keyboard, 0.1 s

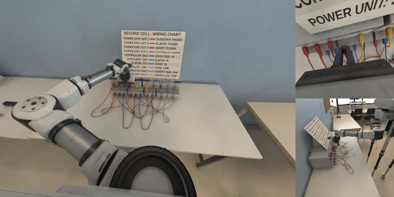R -139 494 563, 3 93 37, 100 0 -8, 12. Base. Head 5 49. Camera 626, 0 75 66, 100 0 0

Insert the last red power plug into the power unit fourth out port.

> f1 w1 x12
